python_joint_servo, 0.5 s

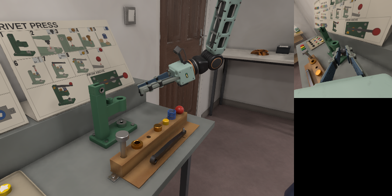R joints 25 58 -3 107 -79 -70 15, 607 -12 141, 64 70 -32, 74 -67 1, 20. Torso joints 423. Base. Camera 223 540 375, 52 -77 -38, -83 -55 -1
arm.servo_j([0.441, 1.017, -0.048, 1.860, -1.385, -1.228, 0.270])
arm.gripper.move(0.020)
torso.move(0.423)
base.move(0.000, 0.000, 0.000)

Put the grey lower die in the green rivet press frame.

arm.servo_j([0.425, 1.104, -0.078, 1.646, -1.592, -1.304, 0.402])
arm.gripper.move(0.011)
base.move(0.001, 0.000, 0.000)
